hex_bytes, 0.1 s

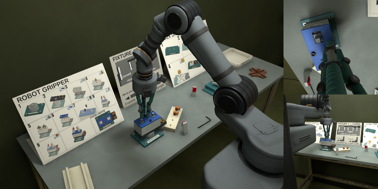R 6 763 889, 0 100 1, -94 -1 35, 16. Base. Camera 884, -1 59 80, 100 1 0

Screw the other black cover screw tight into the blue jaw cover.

8008008007FD7FE6BFFFF800800800
